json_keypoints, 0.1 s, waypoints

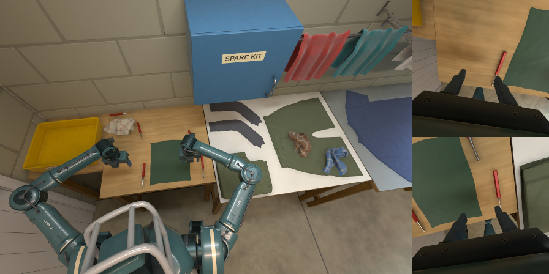R 468 -144 133, 0 0 -100, 1 -100 0, 64. L 465 219 135, -1 1 -100, 2 -100 -1, 64. Base. Camera 80 -176 1080, 49 -6 -87, -8 -100 2
{"right": {"points": [467.9, -144.9, 252.7, 467.6, -102.7, 132.8, 468.4, -186.3, 132.5]}, "left": {"points": [466.0, 217.8, 254.9, 465.8, 176.9, 134.5, 464.4, 260.6, 135.2]}, "base": [0.0, 0.0, 0.000]}

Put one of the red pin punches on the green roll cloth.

{"right": {"points": [488.5, -185.0, 226.3, 488.5, -152.5, 106.3, 488.4, -217.2, 106.2]}, "left": {"points": [470.7, 177.6, 227.1, 470.6, 145.2, 107.1, 470.6, 210.1, 107.1]}, "base": [0.2, -0.5, 0.000]}
